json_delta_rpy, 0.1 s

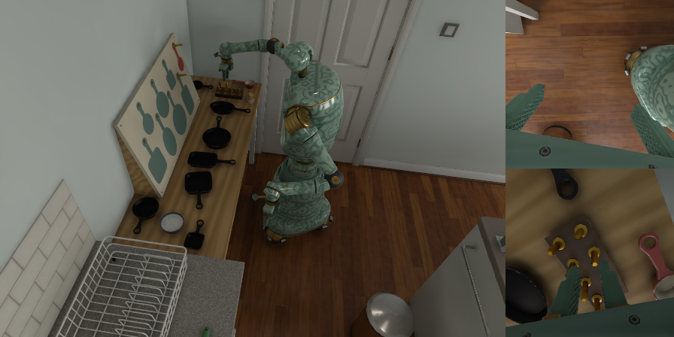R 565 -433 894, 4 -1 -100, -29 -96 0, 25. L 159 456 696, 2 -1 -100, -24 -97 0, 110. Base. Camera 147 1544 2218, 7 -67 -73, -99 -15 4

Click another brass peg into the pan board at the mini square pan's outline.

{"right": {"position": {"x": -1.2, "y": -0.3, "z": -1.7}}}
